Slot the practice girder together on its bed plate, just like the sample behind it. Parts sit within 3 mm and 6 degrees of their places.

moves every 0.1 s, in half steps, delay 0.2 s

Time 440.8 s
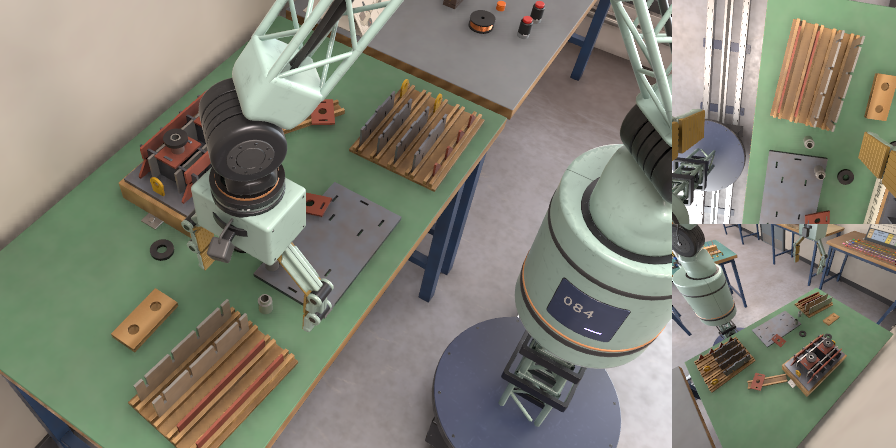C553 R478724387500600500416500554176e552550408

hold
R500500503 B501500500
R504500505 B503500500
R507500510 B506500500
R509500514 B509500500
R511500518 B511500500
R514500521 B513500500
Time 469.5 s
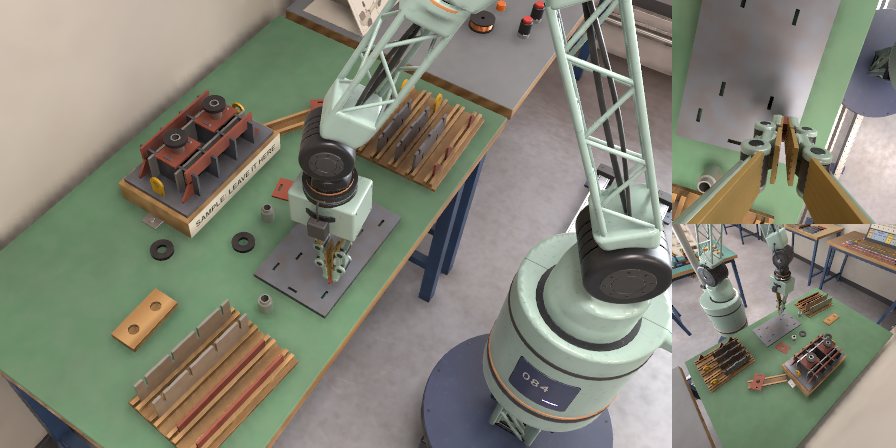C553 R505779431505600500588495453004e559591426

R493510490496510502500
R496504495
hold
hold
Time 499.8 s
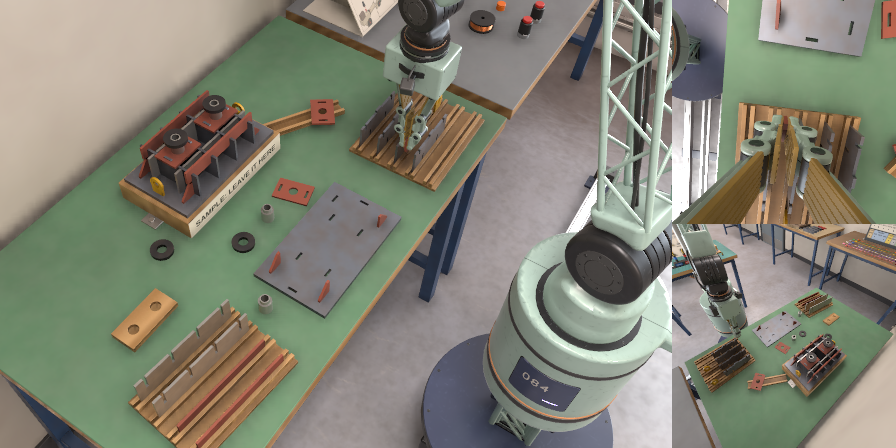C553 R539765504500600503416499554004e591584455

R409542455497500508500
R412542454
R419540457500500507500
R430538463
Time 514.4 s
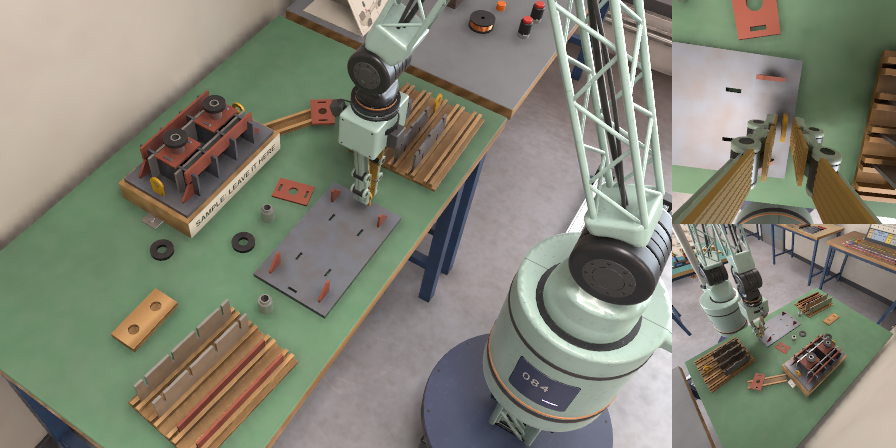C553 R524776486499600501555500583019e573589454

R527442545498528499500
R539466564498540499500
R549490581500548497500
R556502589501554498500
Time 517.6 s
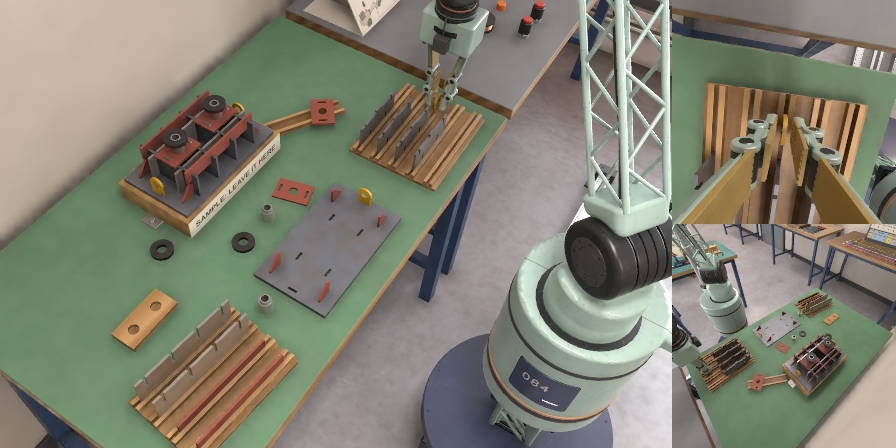C553 R569783558500600499585500447019e594600499

hold
hold
hold
hold
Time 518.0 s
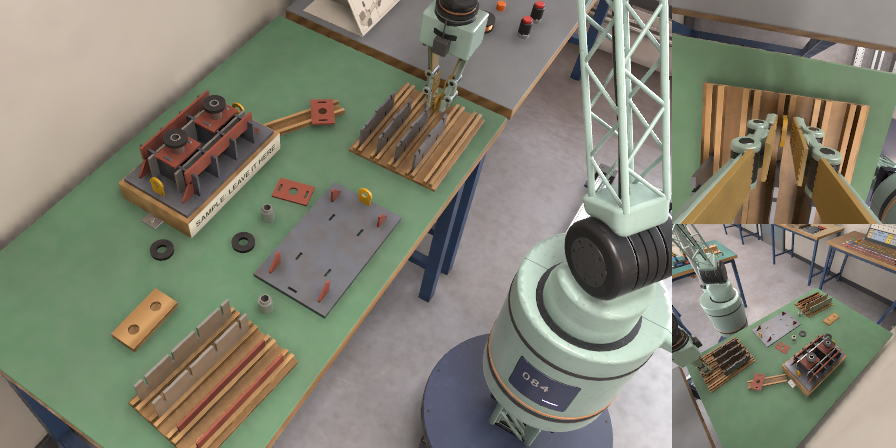C553 R569784558500600500585500447019e594600499

R500500500500500500481
hold
hold
hold
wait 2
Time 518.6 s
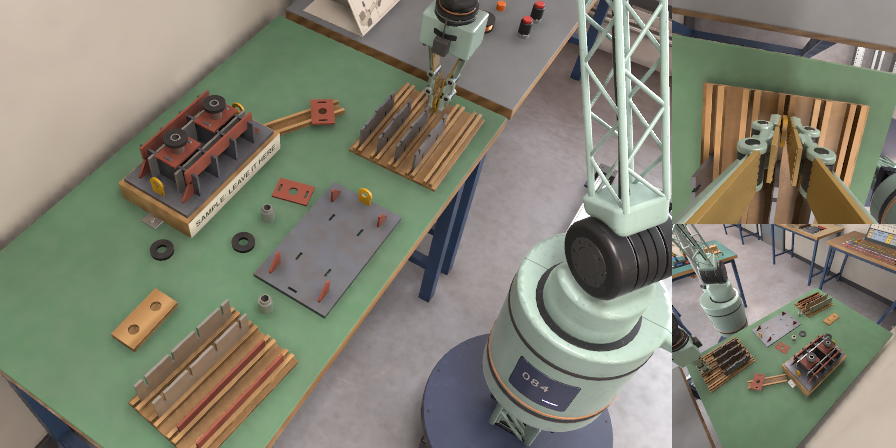C553 R569784558500600500585500447005e594600499

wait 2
R500490500
R500474500
R500448500
R500430497
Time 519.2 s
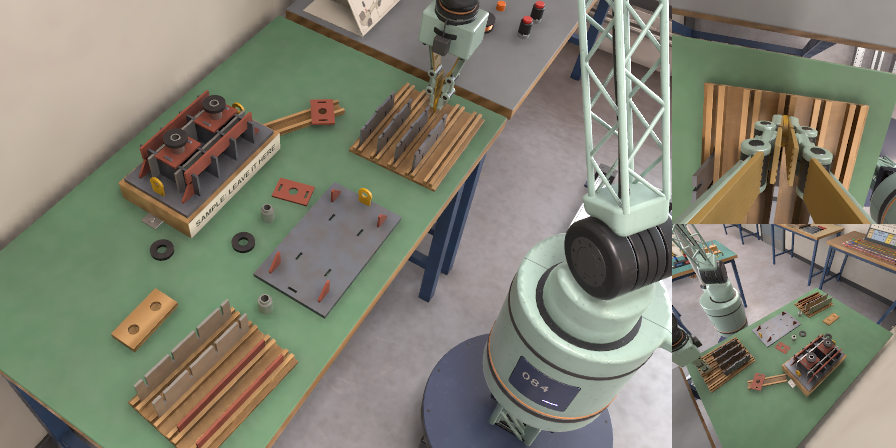C553 R569781558500600500585500447004e595599497

R490422483500494500500
R477428468500488500500
R462450444498480499500
R452476424498474499500
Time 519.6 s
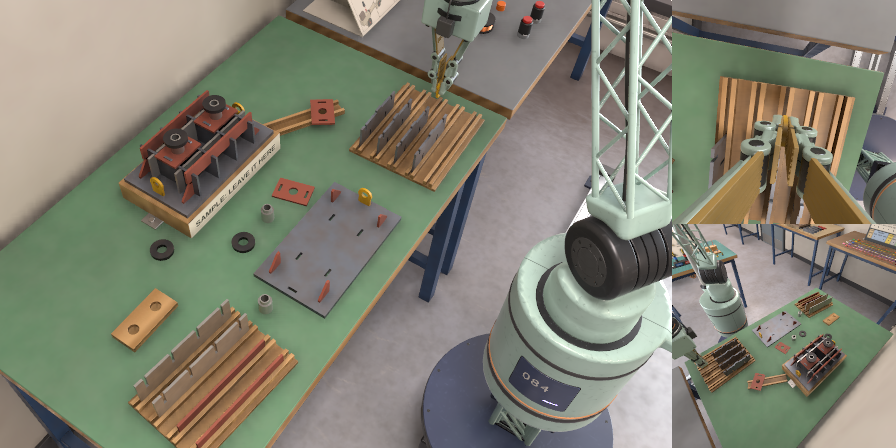C553 R567766554499600501587501451004e599592484

R443496413497470500500
R441500406498468503500
R440502403498466503500
R438502402495466504500
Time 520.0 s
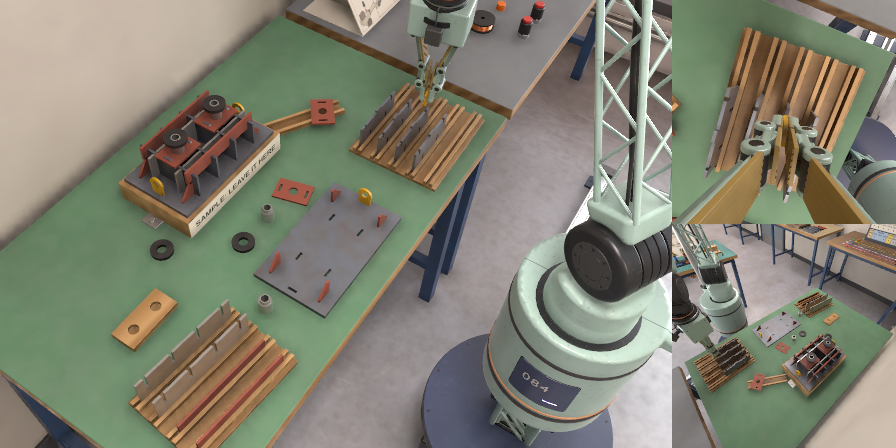C553 R555763537501600502595500470005e595588472

R437502403495466504500
R438504402495466504500
R438504402495466504500
R440506403495466504500
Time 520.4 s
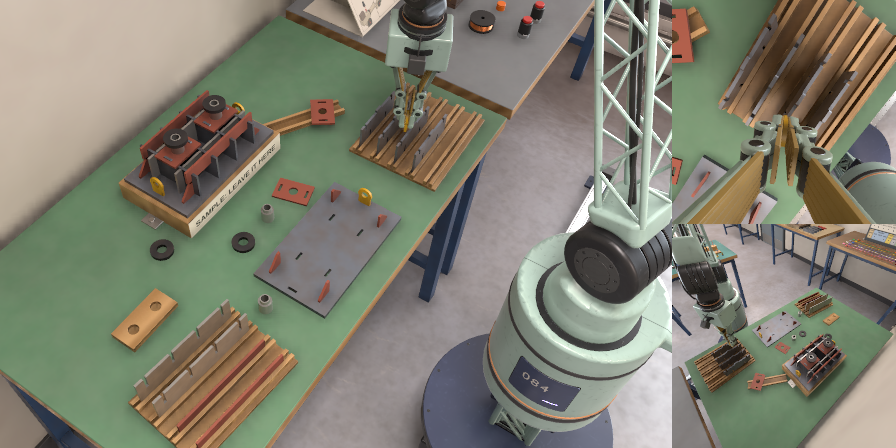C553 R543764517500600502600500494005e590586461

R439512405494466505500
R440516403494466505500
R440520403494466505500
R438518402492468504500
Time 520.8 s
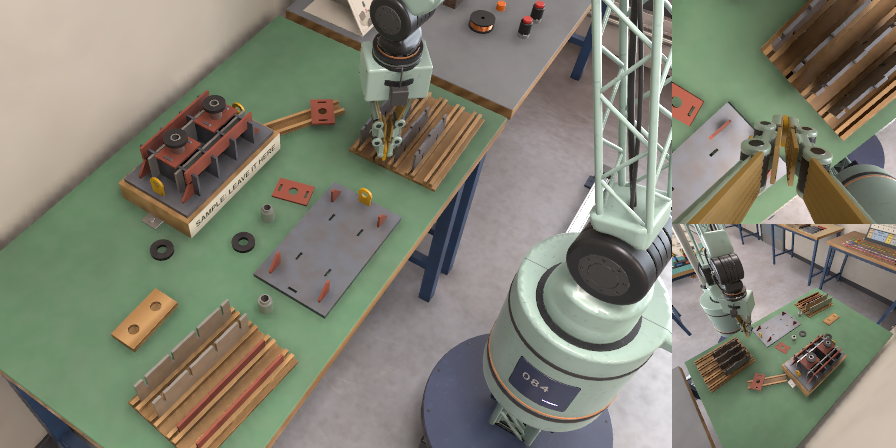C553 R530766497499600502598500519005e585585453

R440520403493468502500
R439520405493466502500
R439518405494466505500
R440518403494466505500
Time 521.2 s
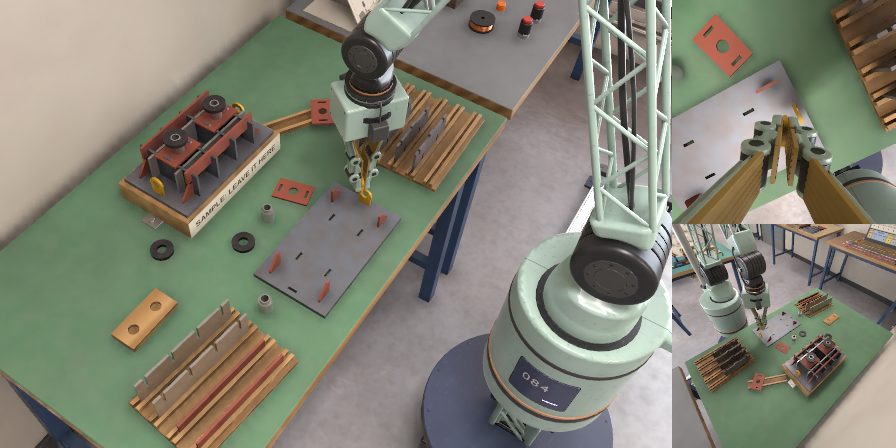C553 R517770477499600502591500542005e576587446

R440518403492466504500
R438520402493466502500
R437518403493466502500
R439518405493468502500
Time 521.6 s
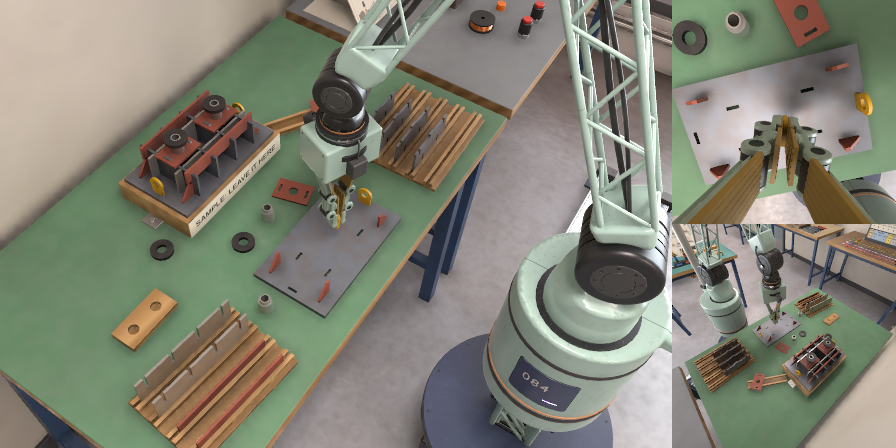C553 R504773457499600500578501563004e566589438

R446518412492470504500
R451518421492472504500
R459522437495478504500
R470524453495484504500
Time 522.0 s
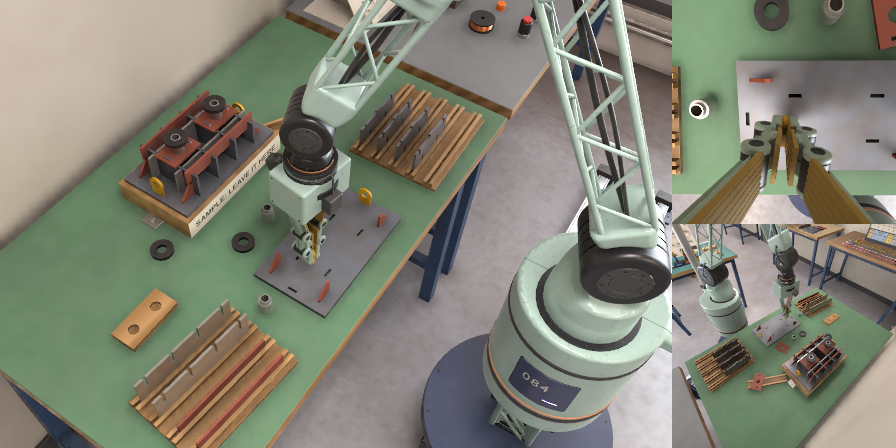C553 R493777439499600499562502578004e557593430

R480520470495490504500
R489512482496494502500
R494506491
hold
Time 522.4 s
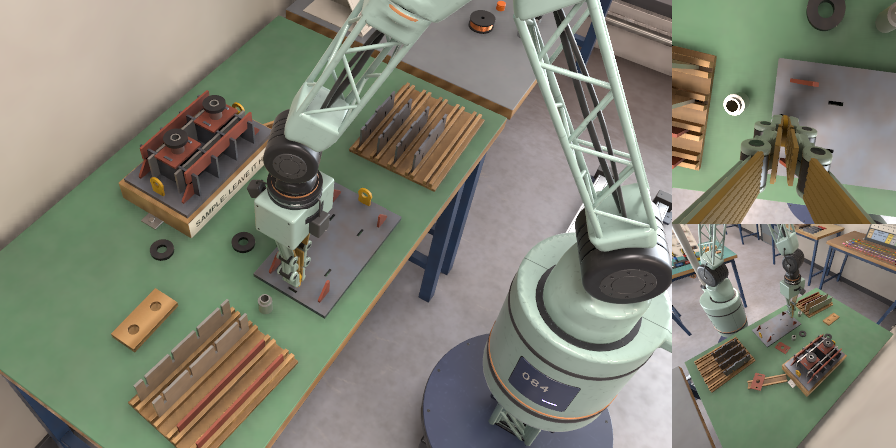C553 R488781431498600497555504583004e551595428

hold
hold
hold
R500506500
